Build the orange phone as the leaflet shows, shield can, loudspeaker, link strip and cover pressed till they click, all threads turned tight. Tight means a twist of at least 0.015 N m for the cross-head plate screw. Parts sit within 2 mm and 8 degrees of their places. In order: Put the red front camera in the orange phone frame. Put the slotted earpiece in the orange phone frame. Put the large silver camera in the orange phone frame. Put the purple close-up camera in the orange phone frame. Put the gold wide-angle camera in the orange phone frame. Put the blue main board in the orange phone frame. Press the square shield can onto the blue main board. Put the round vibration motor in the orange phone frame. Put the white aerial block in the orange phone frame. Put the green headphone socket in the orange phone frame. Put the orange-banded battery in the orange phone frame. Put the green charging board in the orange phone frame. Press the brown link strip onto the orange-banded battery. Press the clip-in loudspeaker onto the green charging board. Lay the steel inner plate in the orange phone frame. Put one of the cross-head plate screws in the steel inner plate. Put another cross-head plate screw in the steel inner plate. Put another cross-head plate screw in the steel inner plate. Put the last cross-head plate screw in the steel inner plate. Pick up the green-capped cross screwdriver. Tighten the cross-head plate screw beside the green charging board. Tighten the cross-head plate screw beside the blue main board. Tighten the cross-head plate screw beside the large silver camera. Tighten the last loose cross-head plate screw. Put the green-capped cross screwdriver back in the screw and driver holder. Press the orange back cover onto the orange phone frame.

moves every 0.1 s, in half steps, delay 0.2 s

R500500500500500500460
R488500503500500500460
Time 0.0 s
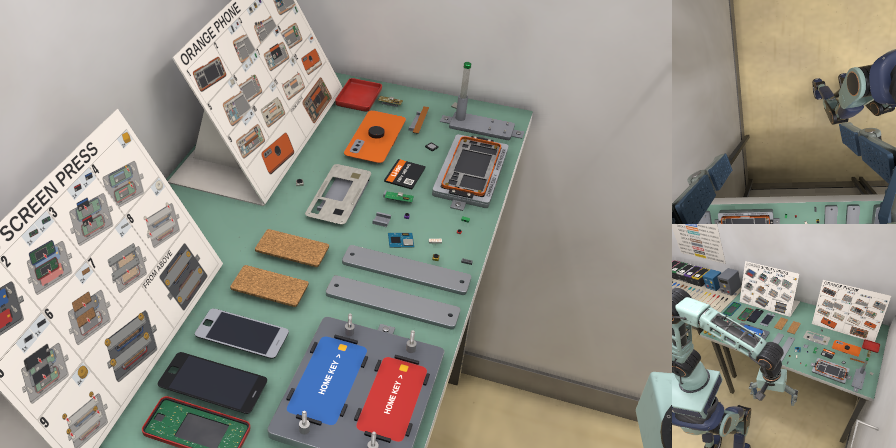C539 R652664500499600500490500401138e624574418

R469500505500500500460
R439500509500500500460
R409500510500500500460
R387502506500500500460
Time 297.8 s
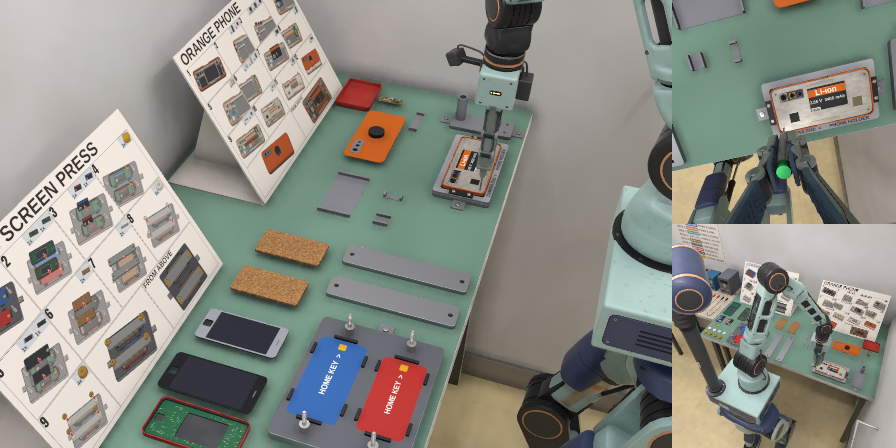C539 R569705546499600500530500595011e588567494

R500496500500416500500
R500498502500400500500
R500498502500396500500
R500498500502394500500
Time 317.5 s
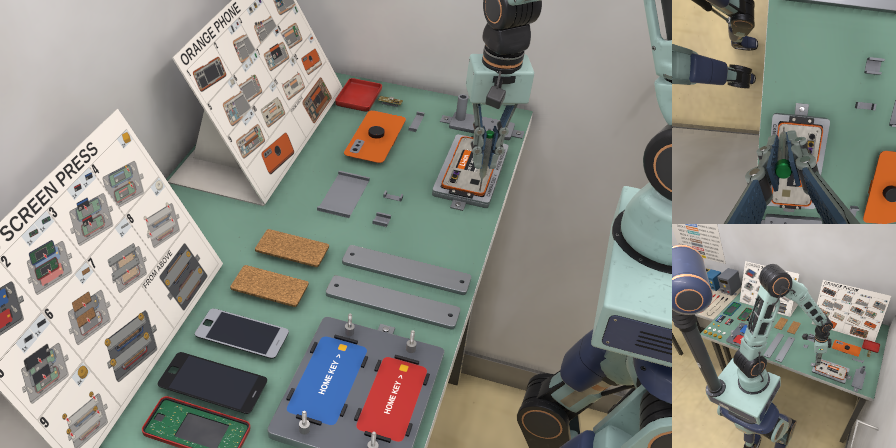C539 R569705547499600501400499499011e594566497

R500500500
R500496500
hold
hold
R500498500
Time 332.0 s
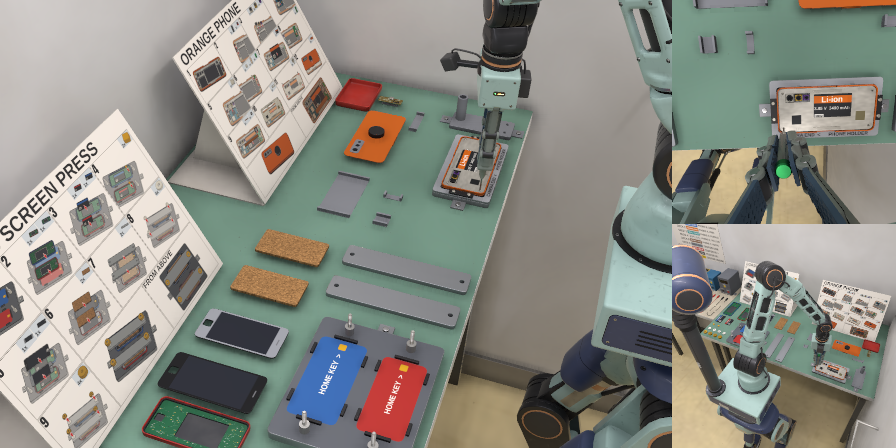C539 R569706547500600500511500599011e581569491

R500500500500508500500
R500504500500520500500
R500506500500548500500
R500504500500572500500
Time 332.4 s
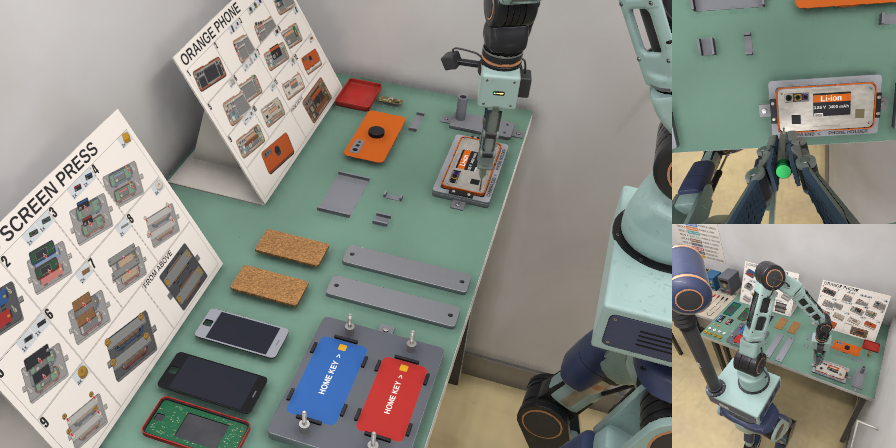C539 R569705547500600499516501599011e581569490

R498504500502552500500
hold
R500504502500502500500
hold
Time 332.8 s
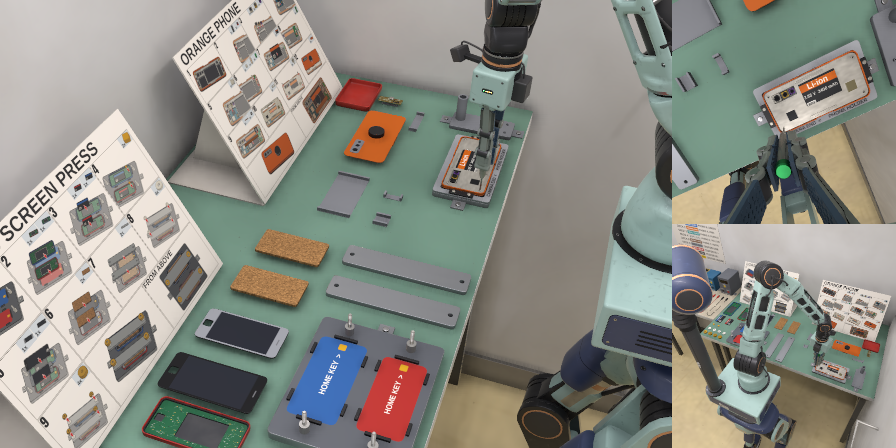C539 R569705546500600500550500586011e578570489

hold
R500504500502486500500
R500502500502472500500
R500500502500478500500
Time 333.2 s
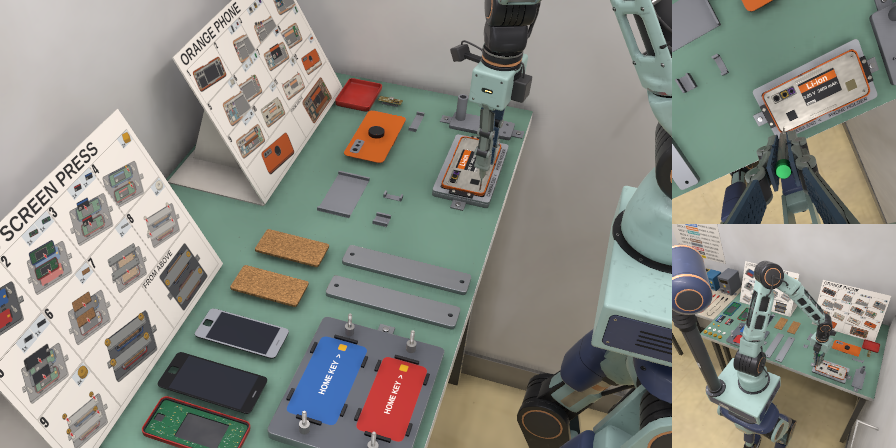C539 R569705547500600499550501587011e578570489

R500496502500492500500
R500492500
R500490498500494500500
R498488500500468500500
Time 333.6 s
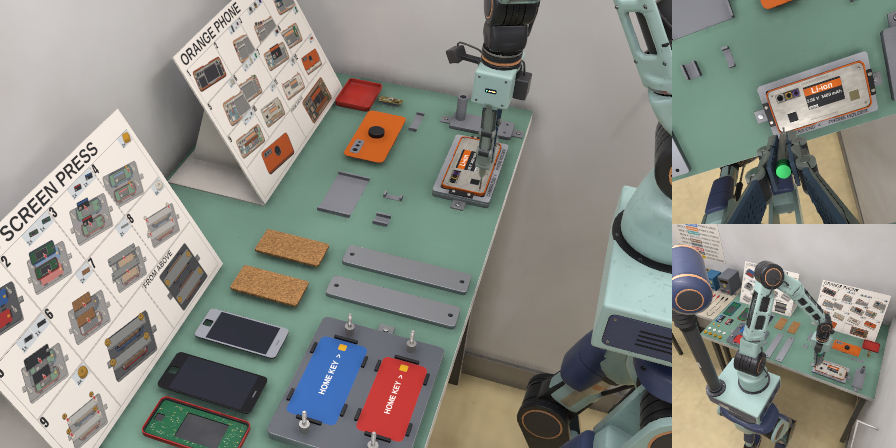C539 R569705547500600500538500592011e579569489

R496488502500438500500
R496492502500416500500
R494496503500404500500
R491496505500400500500
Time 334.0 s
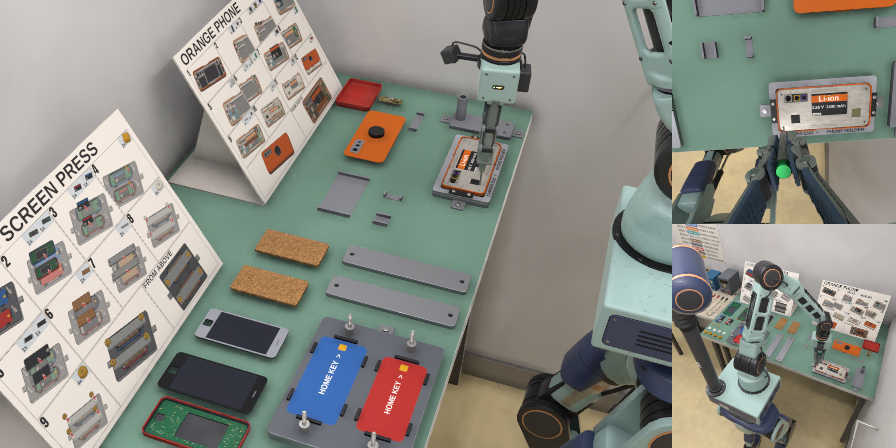C539 R568702547500600500506500600011e582568489

R490496505500398500500
R490498503500398500500
R490500503498396500500
R490500503498396500500
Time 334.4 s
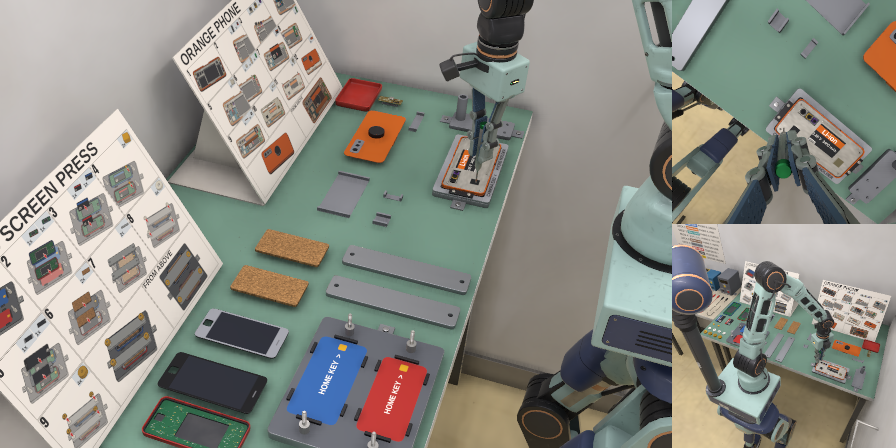C539 R566702548500600500435500576011e587567492

R490500505500396500500
R488500505500398502500
R488500503500398502500
R490500503500396500500
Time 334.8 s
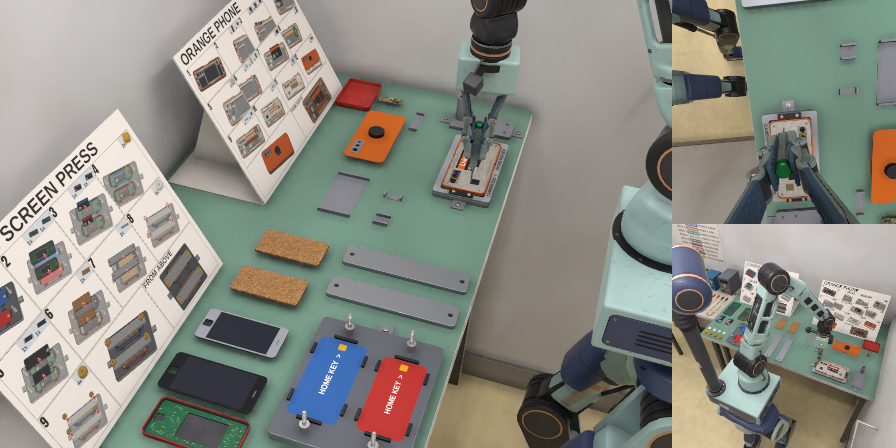C539 R564702548500600500400500508011e590566495

R492500503500398500500
R492502503500400500500
R492504503500404500500
R494506501500418500500
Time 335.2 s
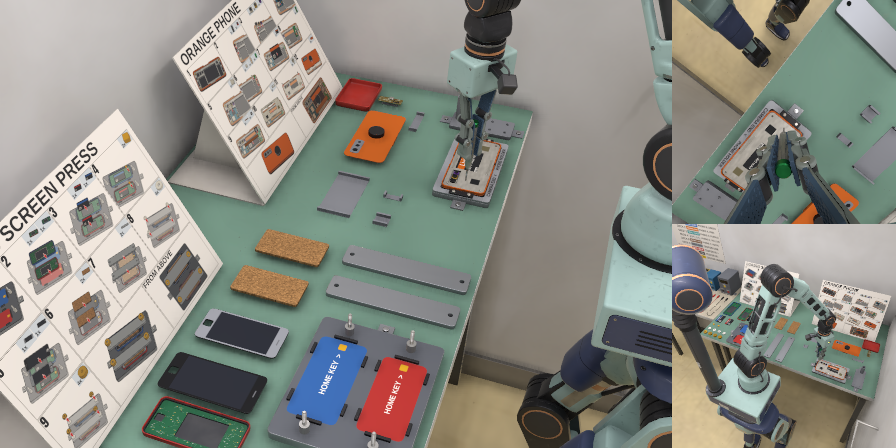C539 R562702549499600500424499435011e593566498

R498508502500440500500
R500506500500468500500
R500502500
hold
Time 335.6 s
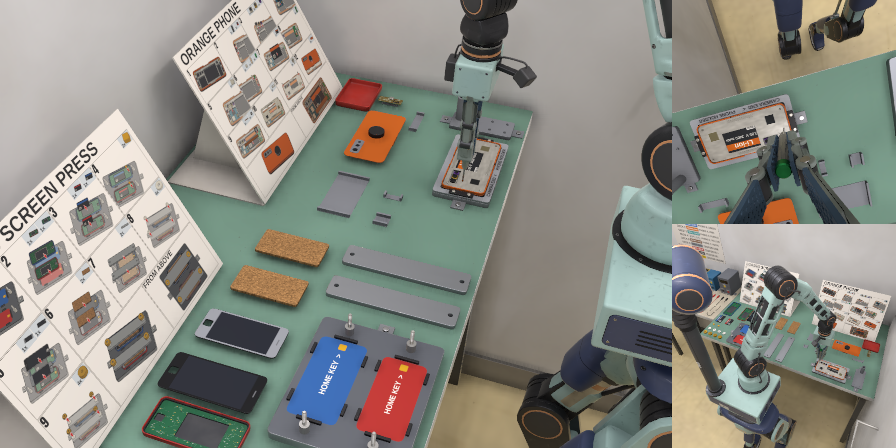C539 R560703550499600500468500405011e594567501

hold
R477500506
R457500512
R465500511500500500500
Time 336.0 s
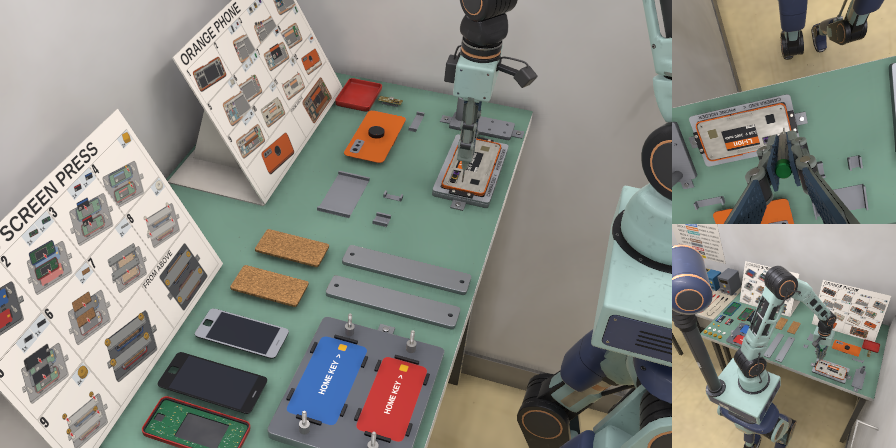C539 R560703550499600500470500405011e594567502

hold
hold
hold
R498500500
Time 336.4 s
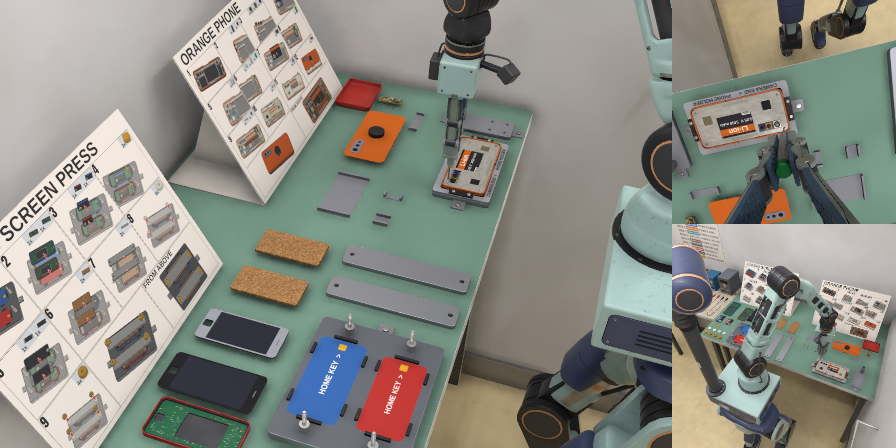C539 R554703552499600500470500405011e591569503

R498500498500500498500
hold
hold
hold
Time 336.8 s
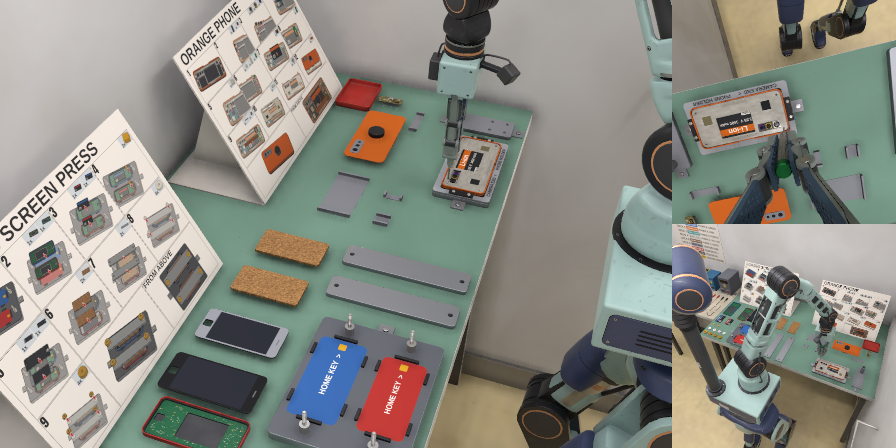C539 R554703551500600500470500405011e591569503

R500504500
R500506500
R500508500
R500508500500508500500
R500506500500544500500
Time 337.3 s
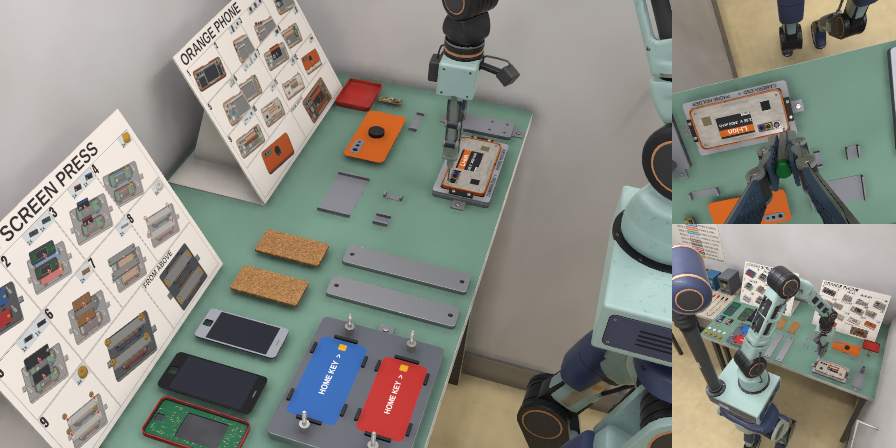C539 R554704551500600500470500405011e591569503

R500504500500582500500
R500504500502600500500
R500504500502604500500
R500504500502604500500
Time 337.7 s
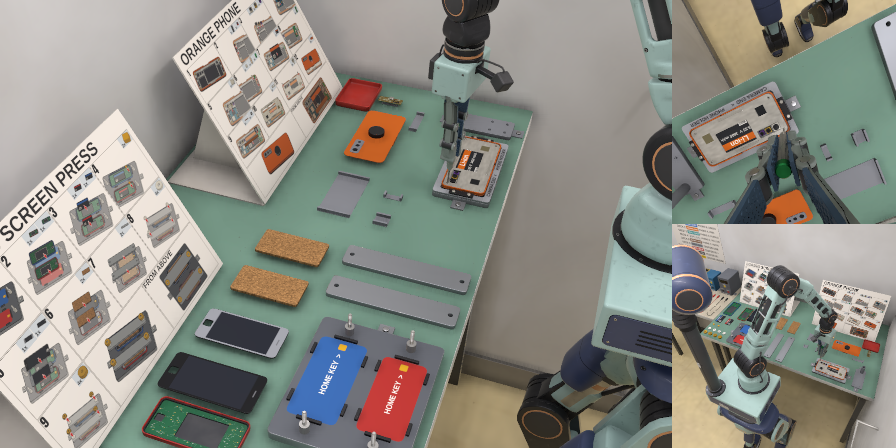C539 R554705551500600500441499419011e588570503

R500504500500604500500
R500504500500604500500
R500504500500604500500
R500504498502604498500
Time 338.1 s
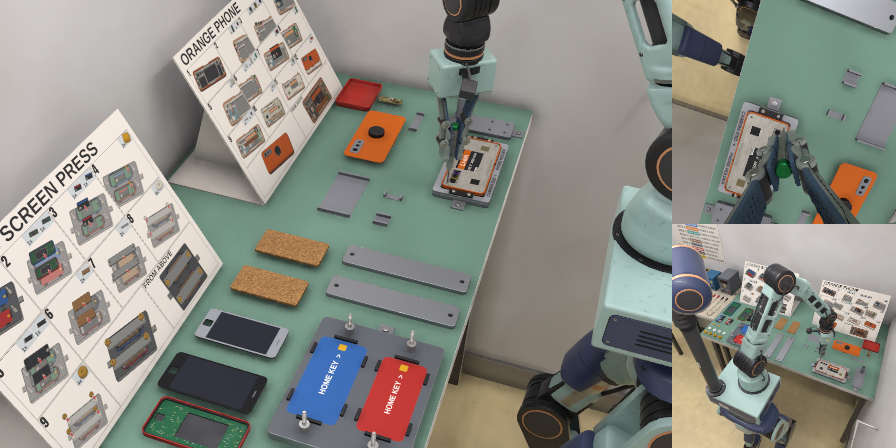C539 R554705551500600500401500484011e584570499

R500504498502604498500
R500504498500602500500
R502504500500604500500
R500504500500604500500
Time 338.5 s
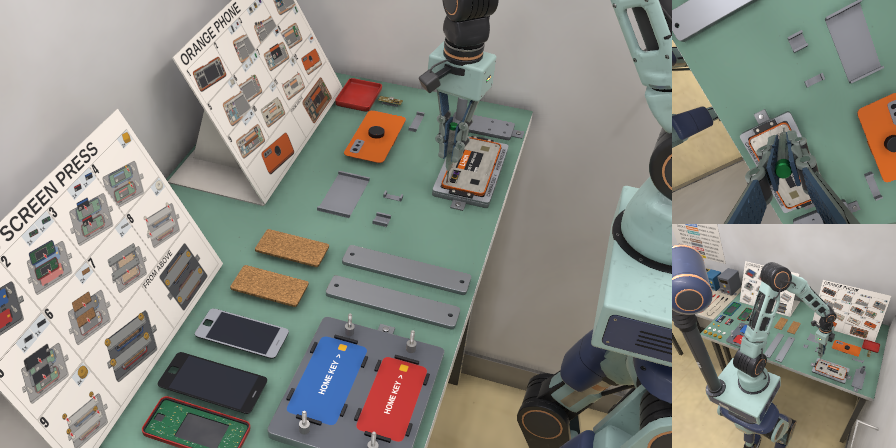C539 R554705551500600500419500559011e579571495

R500504498500604498500
R500504498502604498500
R500502498502596500500
R502498500500558500500
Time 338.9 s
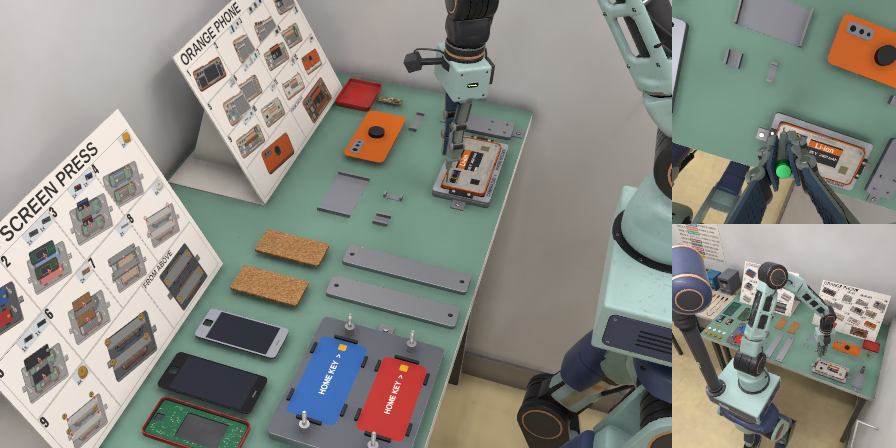C539 R554705551499600500475500597011e573573491

R500492500498514498500
R498492500500460500500
R500496500500416500500
R502498500500398500500
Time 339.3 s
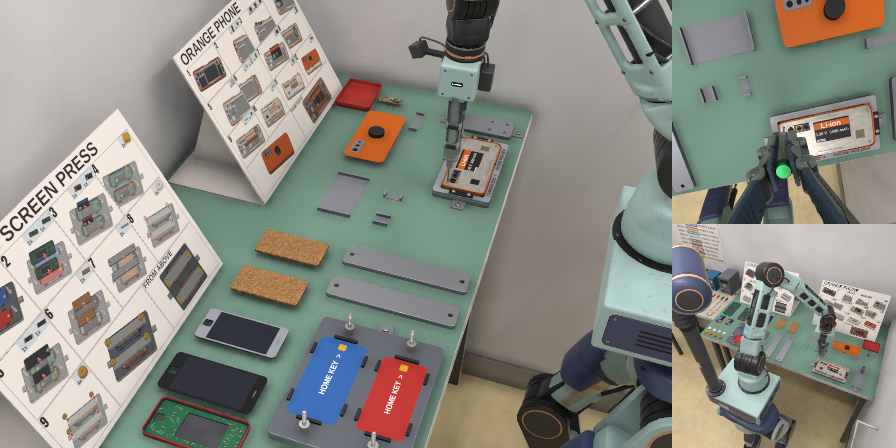C539 R555704551500600500528500596011e570575488

R498498500498396500500
R500500498498396500500
R500500502500396500500
R500500502500396500500
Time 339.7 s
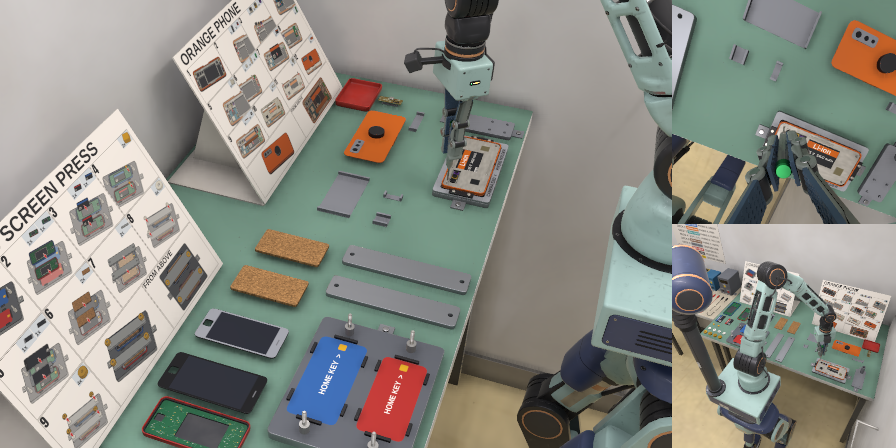C539 R554704551500600500459500591011e576572492

R500498500498398500500
R500500498498396500500
R500500500498394500500
R500500500500396500500
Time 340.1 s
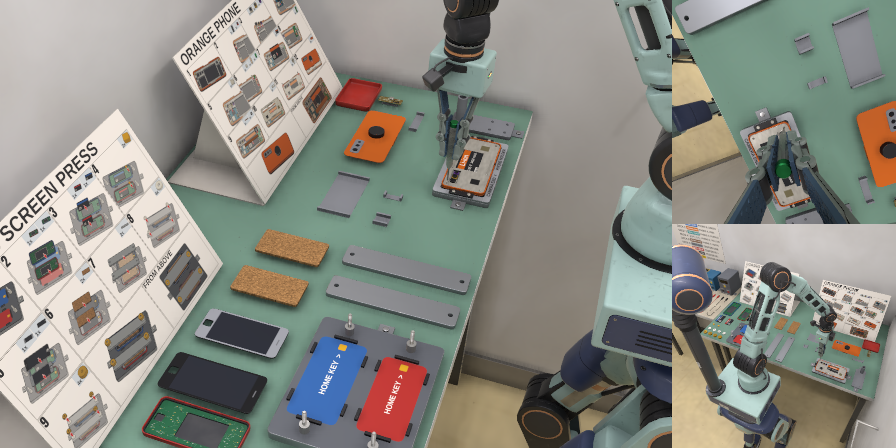C539 R554704551500600500406500535011e581570496

R498498500500396500500
R500500500500396500500
R500500500498396500500
R500500500498394500500
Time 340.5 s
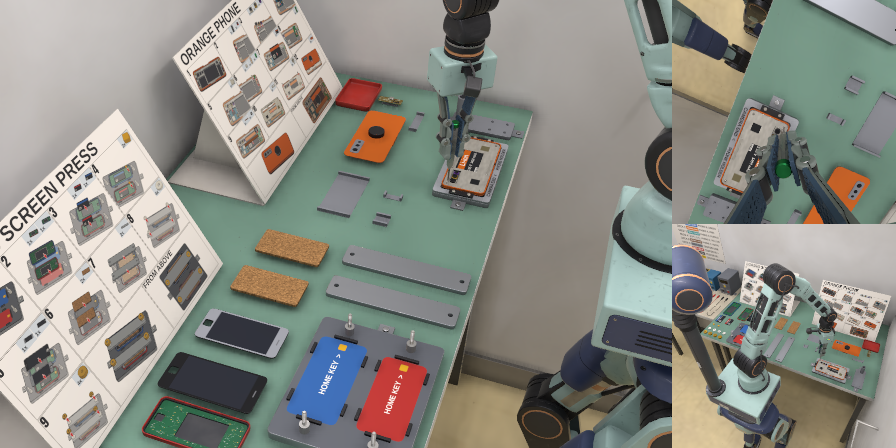C539 R554703551500600500410500457011e586569499

R500500500500402500500
R500506500500442500500
R500510500500486500500
R500510500500540500500
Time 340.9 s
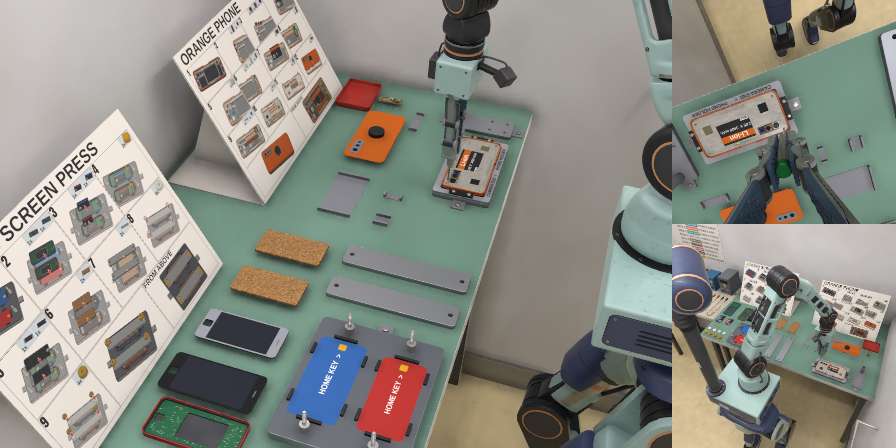C539 R554703551500600500466500406011e590569503

R500504500500584500500
R500502498500602500500
R500502498500606500500
R500502498500604500500
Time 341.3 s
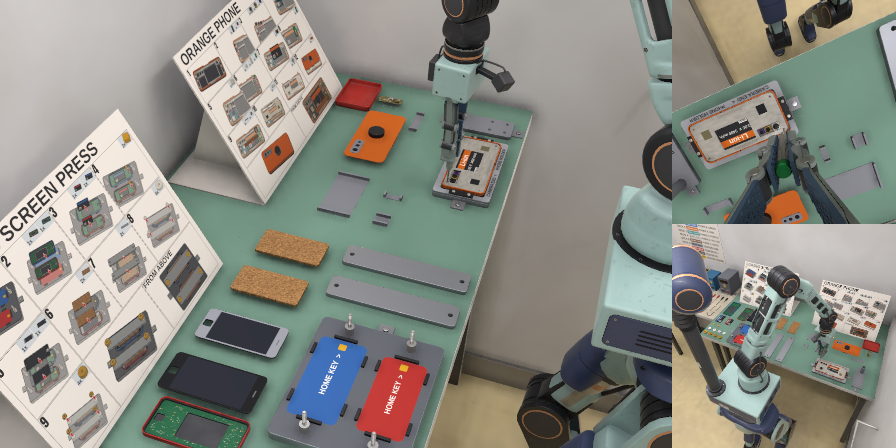C539 R554705551500600500445500416011e588570503

R500502498500604500500
R500502498500604500500
R500502498500604500500
R500502498500606500500
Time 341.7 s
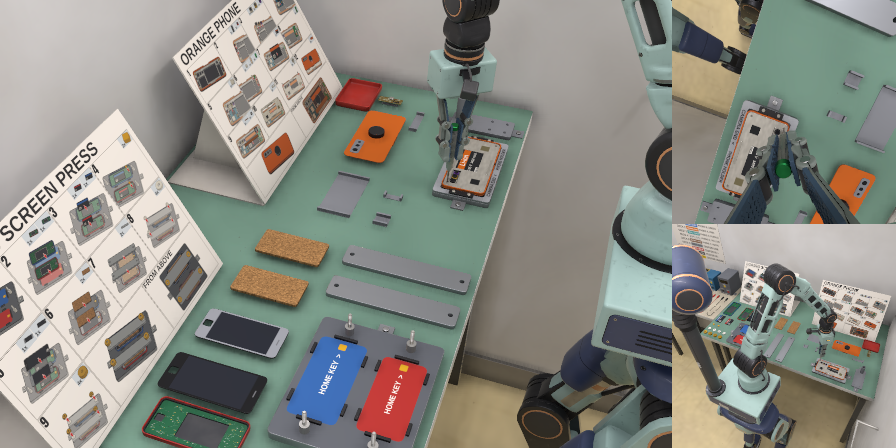C539 R554705551500600500402500481011e584570499

R500502498500606500500
R500502498500604500500
R500502498500604500500
R500502498500602500500
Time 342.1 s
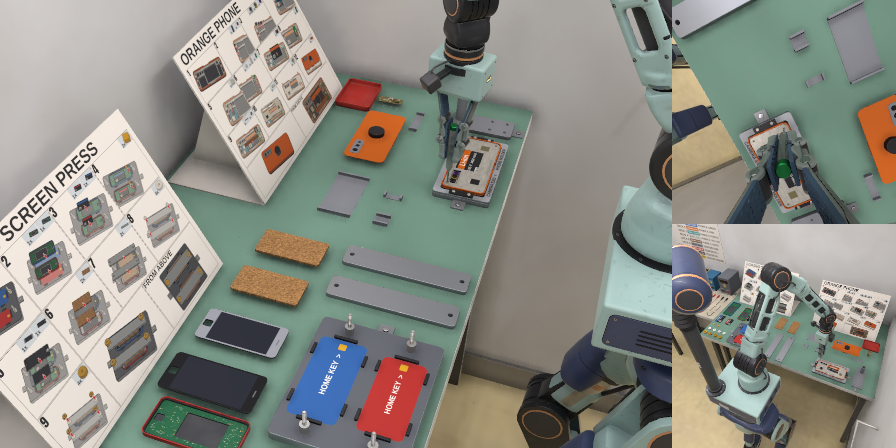C539 R554705551500600500418500558011e578571495

R500502498500604500500
R500502500500606500500
R500502500500598500500
R500502500500560500500
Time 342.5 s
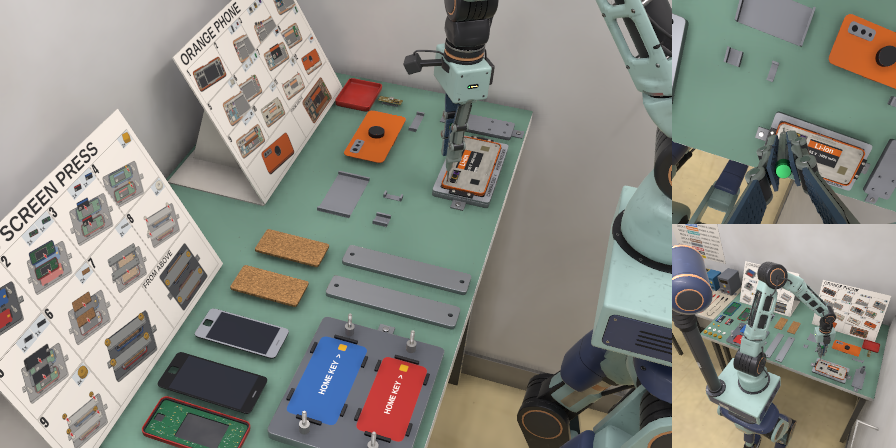C539 R555705551500600500483500599011e573574491

hold
hold
hold
R500496500
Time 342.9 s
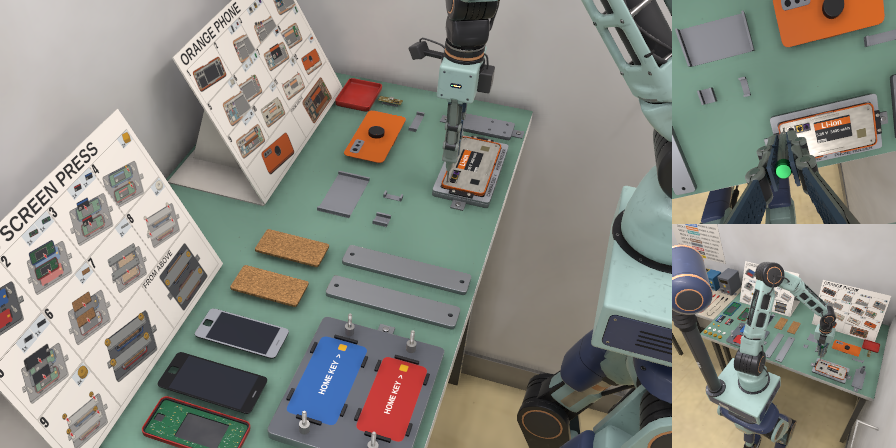C539 R555705551500600500531500595011e569576488

R500490500500492500500
R500490500500456500500
R500496500500416500500
R500500500498398500500
